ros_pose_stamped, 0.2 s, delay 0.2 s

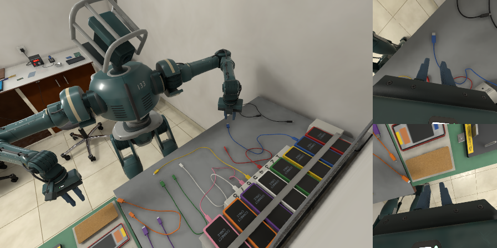R 332 -329 119, 17 4 -99, 14 -99 -1, 23. L 260 429 131, -16 15 -98, 69 72 0, 28. Base. Camera 852 -43 766, -70 27 -66, 44 89 -10
right_pose: {position: {x: 0.3323, y: -0.3288, z: 0.1188}, orientation: {x: -0.994, y: -0.068, z: -0.085, w: 0.012}}
right_gripper: {position: 0.0232}
left_pose: {position: {x: 0.2604, y: 0.4291, z: 0.1308}, orientation: {x: -0.370, y: -0.922, z: -0.041, w: 0.104}}
left_gripper: {position: 0.0278}
base: {forward: 0.0000, left: 0.0000, turn_left: 0.000}

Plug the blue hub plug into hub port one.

right_pose: {position: {x: 0.3322, y: -0.3288, z: 0.1187}, orientation: {x: -0.994, y: -0.068, z: -0.085, w: 0.012}}
left_pose: {position: {x: 0.2066, y: 0.4619, z: 0.0709}, orientation: {x: -0.254, y: -0.961, z: -0.026, w: 0.104}}
